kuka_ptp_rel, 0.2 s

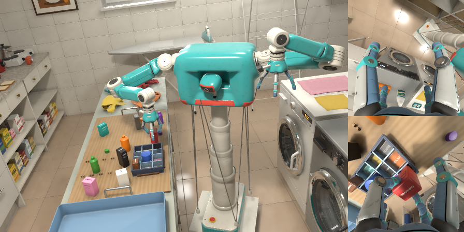R joints 34 67 -40 133 -106 97 133, 319 -297 145, 0 0 -100, -38 93 1, 34, tips 0 -23 123, 75 0 122, 0 25 123, -76 0 121. L joints 76 81 -34 120 -62 115 -25, 328 323 422, 0 0 -100, 0 -100 0, 126, tips 0 73 123, 73 0 123, 0 -73 123, -73 0 123. Torso joints 562. Base. Camera 1609 353 996, -82 -33 -47, -31 94 -12

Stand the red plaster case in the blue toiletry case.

R: PTP_REL {A1 -0.52, A2 -2.15, A3 -2.03, A4 -1.02, A5 -2.90, A6 -0.40, A7 0.79}
R: GRIP(19.5)
L: PTP_REL {A1 -0.06, A2 0.05, A3 0.02, A4 -0.02, A5 -0.02, A6 -0.01, A7 -0.08}
